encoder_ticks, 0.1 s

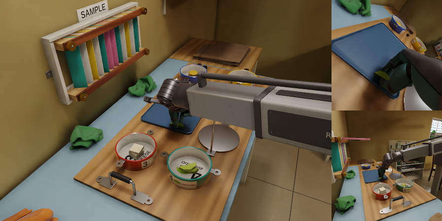R joints 39 76 175 -38 -65 81, 520 -514 31, 0 0 -100, -30 -96 0, 15, tips 15 31 122, 23 61 123, 6 61 122, -8 29 70, -17 30 61. Torso joints 694. Base. Camera 496 259 640, 7 -81 -58, -100 -7 -2
2496,2908,175,1615,1305,2969,15,15,31,122,23,61,123,6,61,122,-8,29,70,-17,30,61,694,0,0,2048

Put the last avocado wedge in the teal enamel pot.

2487,2929,165,1620,1283,2962,1,15,38,120,23,58,122,6,57,121,-8,29,67,-16,31,61,694,0,0,2048
